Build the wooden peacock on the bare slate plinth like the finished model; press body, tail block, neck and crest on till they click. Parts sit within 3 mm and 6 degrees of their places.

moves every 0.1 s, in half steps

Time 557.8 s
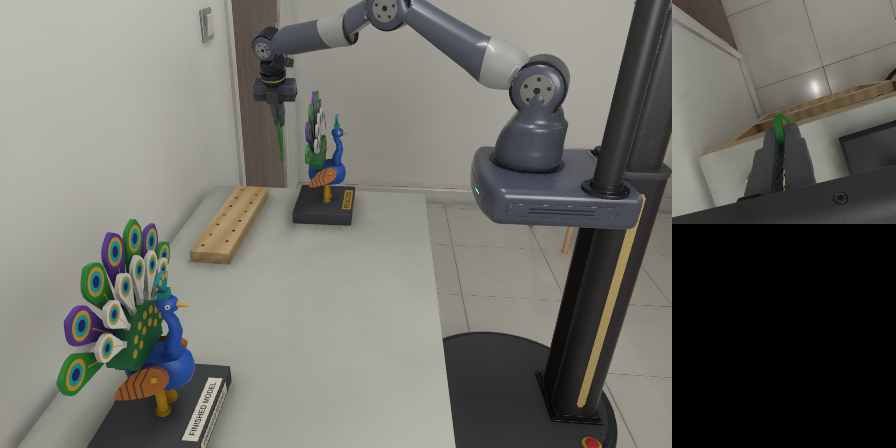C527 R462610619505596526599498486005e533527570

B482479500
B492489500
B496491500
B494480499
B490468499
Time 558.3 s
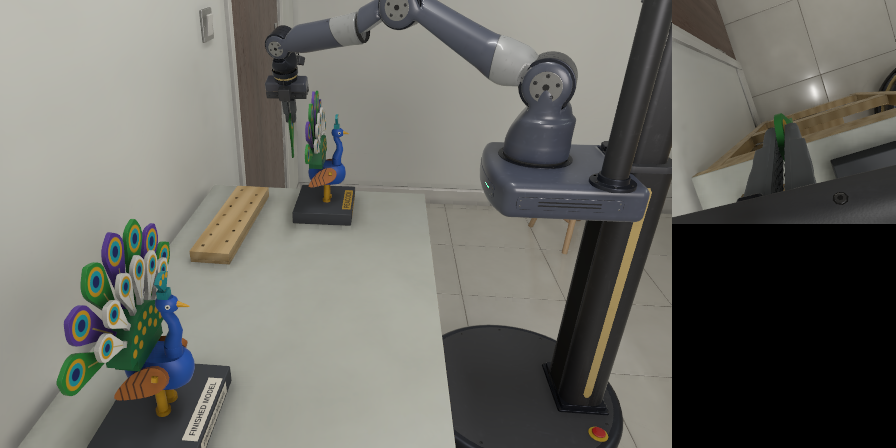C527 R468610626506596527599498486005e540527579

B488464498
B490471499
B496486500
hold
hold
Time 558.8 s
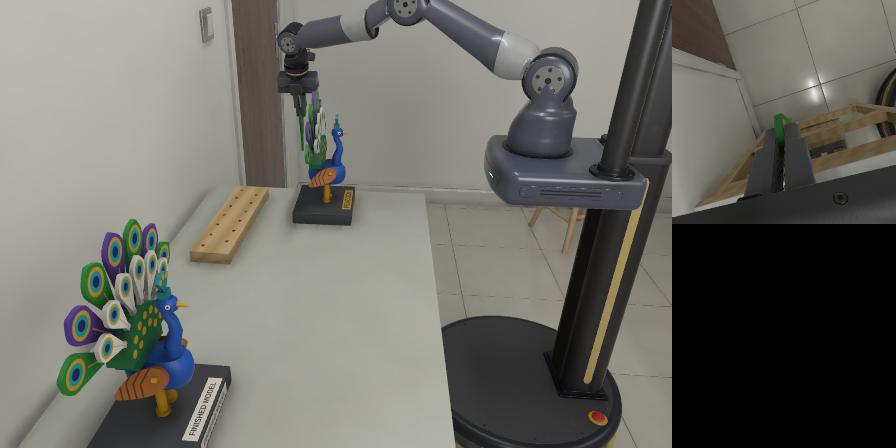C527 R474610639505596526599498486005e545527590

hold
hold
hold
hold
hold
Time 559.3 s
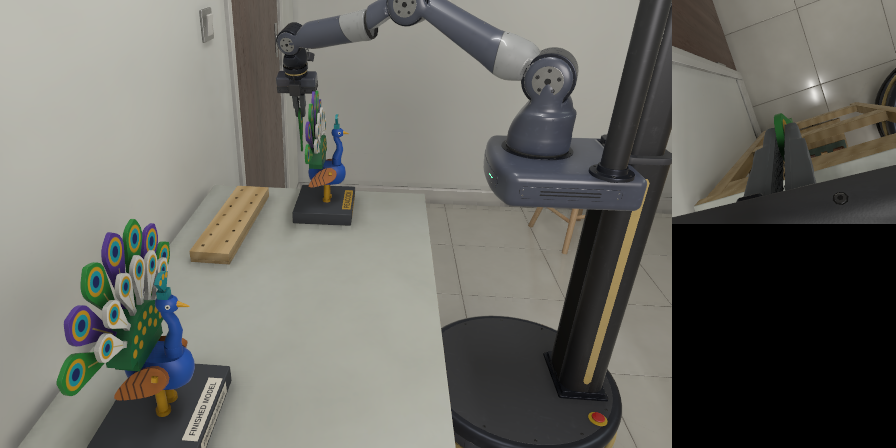C527 R474610639505596526599498486005e545527590

R511494488486500502500
R522490477470500505500
R531484470456498505500
R531484463445498506500
R528482462440498508500
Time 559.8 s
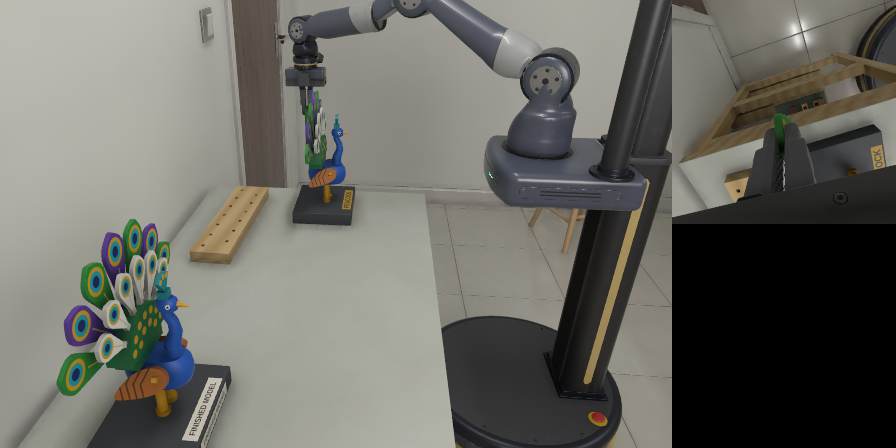C527 R480607631501600491599498488005e549523595

R527484465442498507500
R527482465440498508500
R528480462440500508500
R530478460440500510500
R527480458442498509500
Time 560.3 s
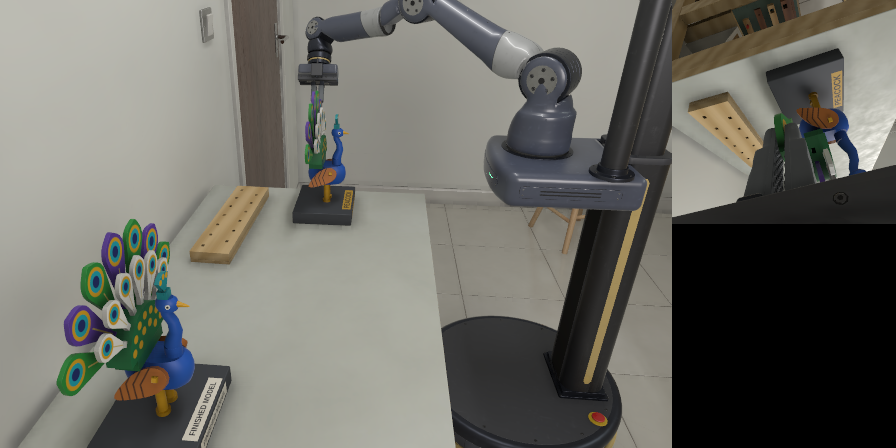C527 R487602622494581441599500490005e554528606

R522484462450498507500
R517490468462500505500
R511492480480500504500
R506496492
hold
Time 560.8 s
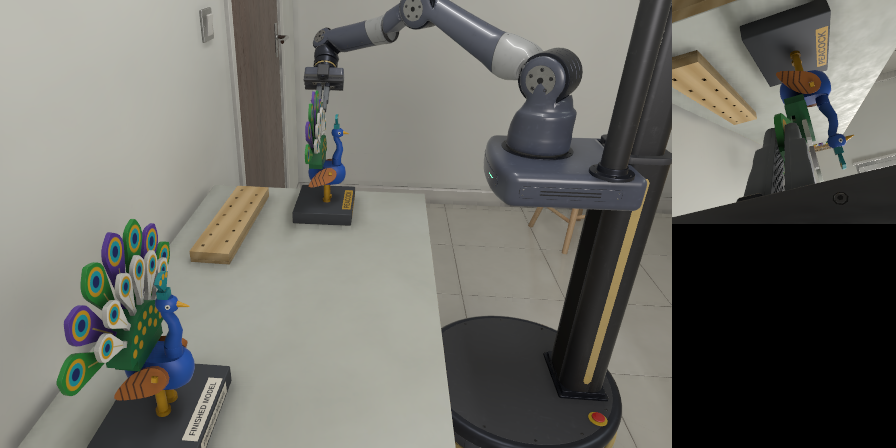C527 R490600616492565424600501490005e556532610

R502500499500500500500
R503500497
R504502493
R506502486
R506504486
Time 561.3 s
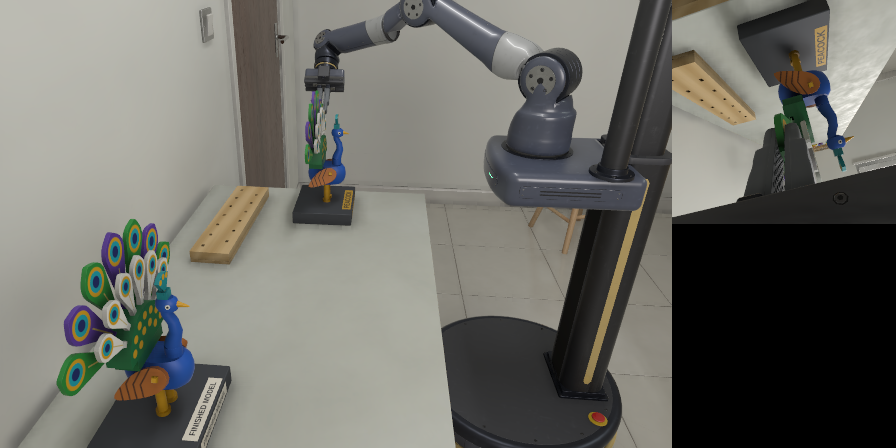C527 R490601614492565424600500490005e556531610

R505502490
R502500493
R501500491
R501502491
R501502491
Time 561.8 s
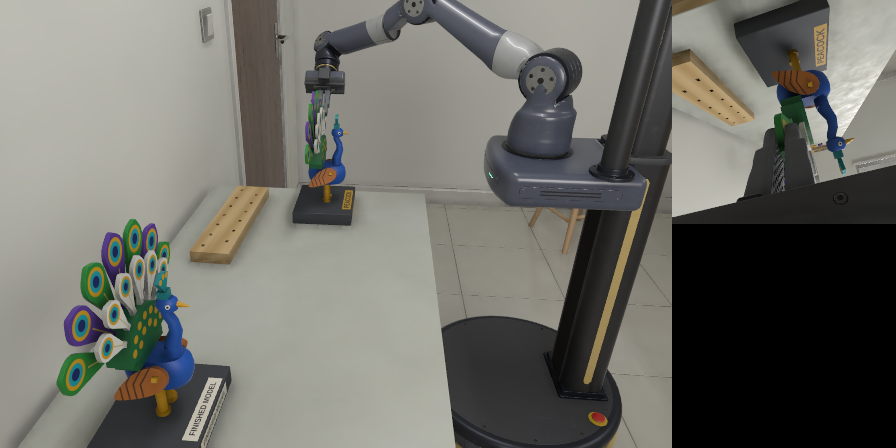C527 R490601612492565424600500490005e556529609

R501502491
R501502489
R500504485499500498500
R499508484499498496500
R499508484
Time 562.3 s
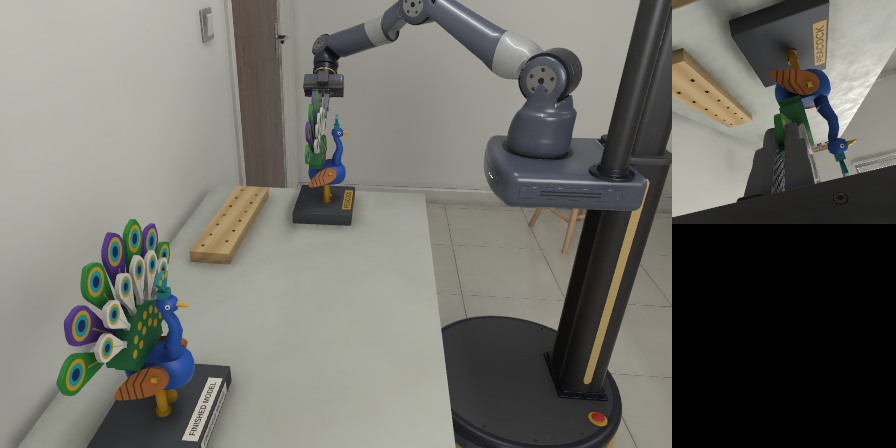C527 R490603609494564424600499491005e555529607

R499506484
R502502487
R501502491
R502500493
hold
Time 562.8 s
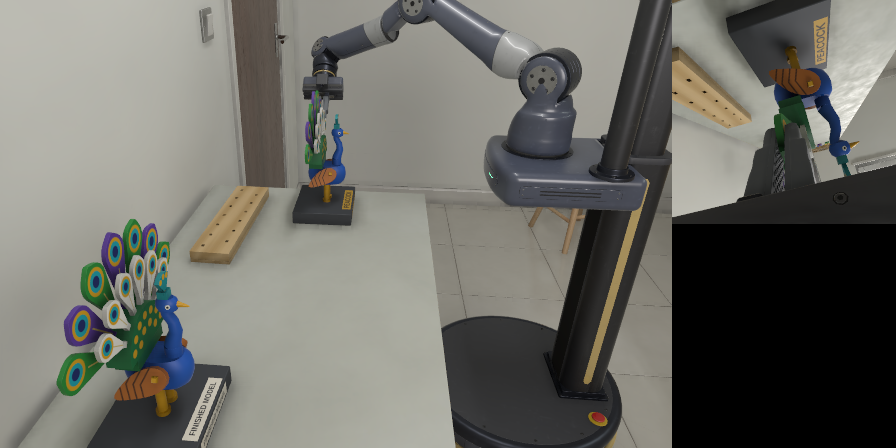C527 R489604607494564424600499491005e554528606

hold
hold
R501500498498500501510
R501500498498500501505
R503500497500500500500
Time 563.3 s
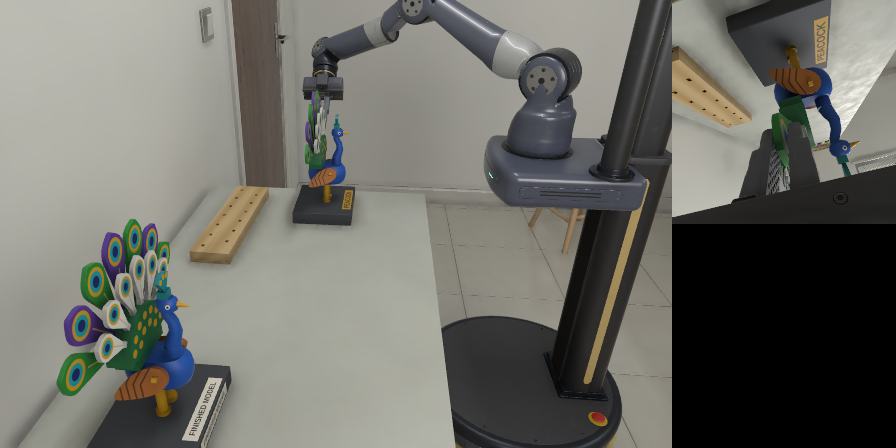C527 R489604607494564423600499491010e554529606

R503498497
R502496499
R502486514
R505474530
R506466540
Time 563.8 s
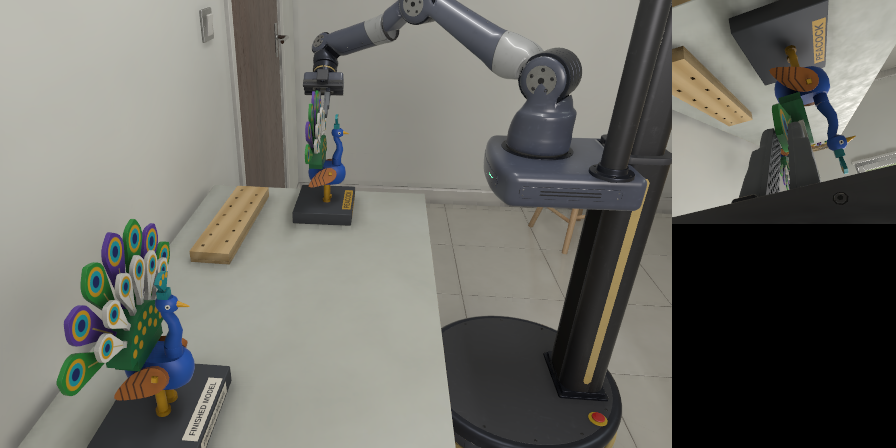C527 R490601611494564424600499491010e555529607

R505466538
R505476524
R505488509
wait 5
R501498498
hold
hold
hold
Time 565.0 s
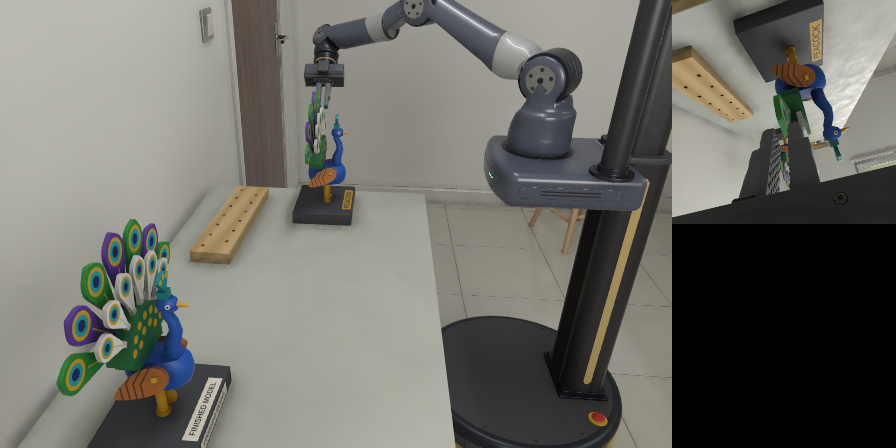C527 R490597615494564424600499491010e556530610

R517486493500500500540
R534472488500500500540
R555454483500500500540
R568446477500500500535
R576436475
